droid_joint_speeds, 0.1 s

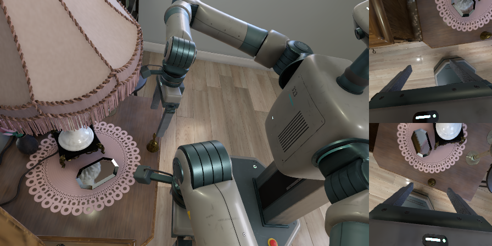R joints 93 28 -84 120 89 -92 79, 520 -60 183, 13 6 -99, 22 -97 -3, 114. L joints 98 57 -81 128 103 -99 72, 459 278 225, 0 -1 -100, 0 -100 1, 128. Torso joints 425. Camera 540 441 766, -15 -64 -75, -98 1 19

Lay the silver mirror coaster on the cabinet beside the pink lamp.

[-0.30, -0.15, -0.17, 0.04, -0.72, 0.38, -0.43, 0.11, -0.02, 0.22, 0.03, 0.01, -0.01, -0.04, -0.21, 0.00, 0.000]
